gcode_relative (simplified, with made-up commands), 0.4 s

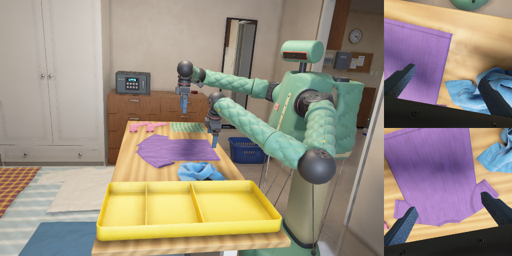R 738 51 254, 0 0 -100, 0 100 0, 110. L 607 211 145, -4 -32 -95, 0 95 -32, 110. Base. Camera 916 1414 546, -16 -95 -28, -99 15 7

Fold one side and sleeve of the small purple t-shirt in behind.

T2 G91 G1 X-8.1 Y-27.7 Z4.0 A2.8 B0.0 C-1.0 S110.0
